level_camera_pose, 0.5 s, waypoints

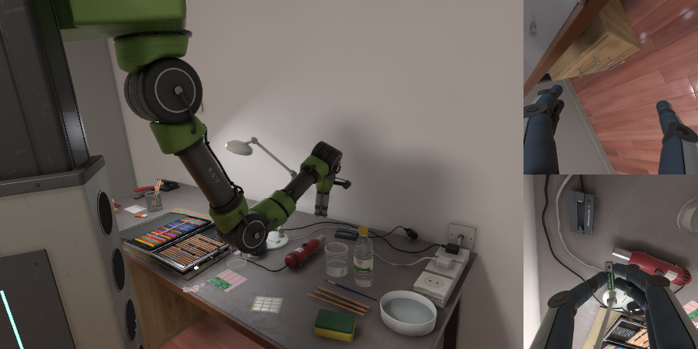R 165 453 1057, -11 99 12, -27 9 -96, 6, tips 0 -12 145, 12 11 147, -12 11 147. L -812 561 1144, -11 88 47, 20 48 -86, 126, tips 0 75 145, 12 -74 147, -12 -74 147. Camera 1252, -3 28 96, 100 9 0
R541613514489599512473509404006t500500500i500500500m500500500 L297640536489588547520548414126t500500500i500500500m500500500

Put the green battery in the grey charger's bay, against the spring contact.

R560623525501600500448500414000t500504498i500496498m500496499
